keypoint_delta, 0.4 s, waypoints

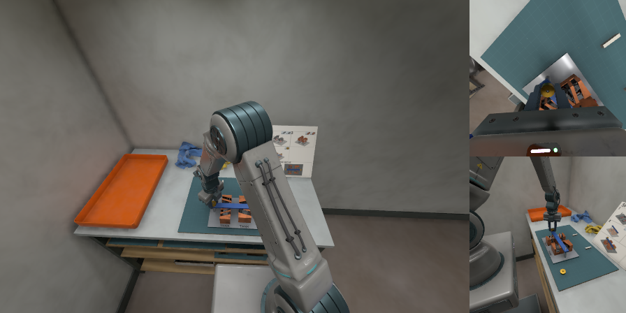R -100 703 429, 0 100 0, 60 0 80, 28. Base. Camera 1594, 0 69 73, 100 0 0

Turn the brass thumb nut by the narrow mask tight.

R501500500493500535506500466 B500500500
